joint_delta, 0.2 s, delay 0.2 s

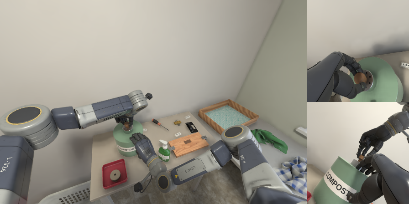R joints 24 69 -132 97 -49 -69 129, 512 32 116, 72 38 -59, 52 28 81, 62, tips 15 8 125, 21 85 125, 4 86 125, -12 86 122, -27 88 109. L joints 7 94 -98 68 61 -93 104, 600 65 189, 0 0 -100, -73 -68 0, 21, tips 16 -29 124, 24 -65 125, 6 -65 125, -10 -42 56, -22 -41 51. Torso joints 509. Base. Camera 119 -12 664, 81 -11 -58, -13 -99 0

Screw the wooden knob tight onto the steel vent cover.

R498497497494512511501485t500500500i499492500m500483497l500500500 L526505497533495541452485t502468487i497517494m500516493r500499499l501501501 B500500500
